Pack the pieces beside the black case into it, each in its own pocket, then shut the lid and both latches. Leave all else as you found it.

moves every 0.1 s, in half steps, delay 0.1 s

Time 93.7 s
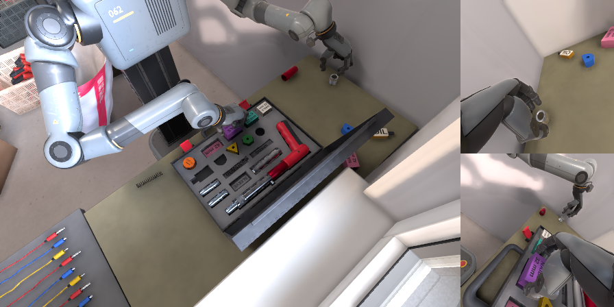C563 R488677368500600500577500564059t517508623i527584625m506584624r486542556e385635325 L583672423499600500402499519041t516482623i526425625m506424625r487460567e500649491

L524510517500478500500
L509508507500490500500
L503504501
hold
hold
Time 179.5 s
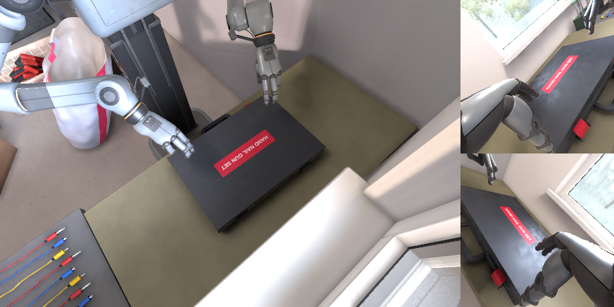C563 R446657337505600497585495448089t516494623i528600625m506600625r487540567e333602347 L519658389501600492474508596089t517506624i528400625m506400625r487460567e495613504

hold
hold
hold
hold
L500502500
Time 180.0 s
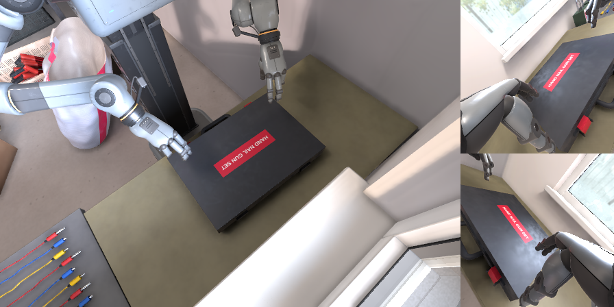C563 R446657337504600498585496447089t516494623i528600625m506600625r487540567e333602347 L520657390501600494474506596090t517507623i528400625m506400625r487460567e495613504

R499502498 L500502500
hold
hold
R502500499
hold
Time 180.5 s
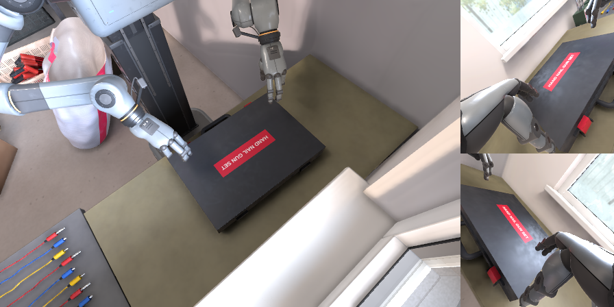C563 R446657337504600498585496447089t516494623i528600625m506600625r487540567e333602347 L520658390501600494474506596090t517507623i528400625m506400625r487460567e495613504

hold
hold
hold
hold
hold
